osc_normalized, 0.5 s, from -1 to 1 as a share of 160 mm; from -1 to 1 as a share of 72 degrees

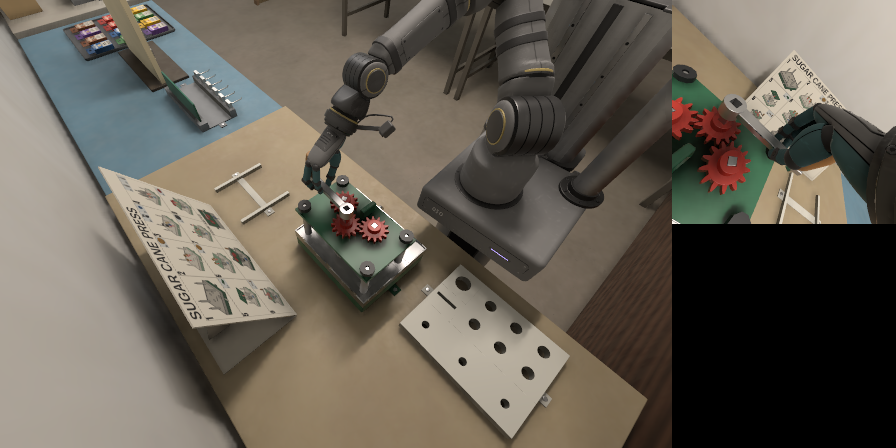R 360 -227 234, 9 5 -99, 99 -7 9, 11, tips 14 28 104, 18 51 107, 3 51 105. Base. Camera 632 90 718, -38 -40 -83, -71 70 -1

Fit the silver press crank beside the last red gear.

[0.001, -0.005, -0.008, 0.000, 0.000, 0.000, 1.00, 0.000, 0.000, 0.000, 0.000, 0.000, 0.000, 0.000, 0.000, 0.000, 0.000, 0.000, 0.000]
